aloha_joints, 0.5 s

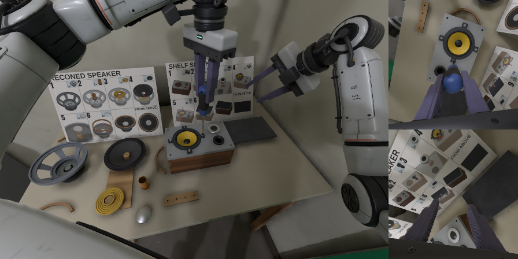R joints 63 3 -19 72 -136 96 55, 652 -34 251, 37 51 -78, -27 -74 -62, 57. L joints 104 22 -82 75 -80 106 -159, 513 114 292, 0 0 -100, 56 83 0, 33. Torso joints 365. Base. Head 18 46. Camera 146 25 536, 66 22 -72, 31 -95 0
[1.823, 0.386, -1.438, 1.315, -1.395, 1.849, -2.768, 0.26, 1.104, 0.055, -0.333, 1.262, -2.373, 1.678, 0.958, 0.44, 0.365, 0.000, 0.000, 0.000, 0.318, 0.801]

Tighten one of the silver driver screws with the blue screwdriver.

[1.902, 0.391, -1.554, 1.311, -1.304, 1.782, -2.095, 0.01, 1.105, 0.055, -0.333, 1.261, -2.373, 1.678, 0.958, 0.44, 0.365, 0.000, 0.000, 0.000, 0.317, 0.801]
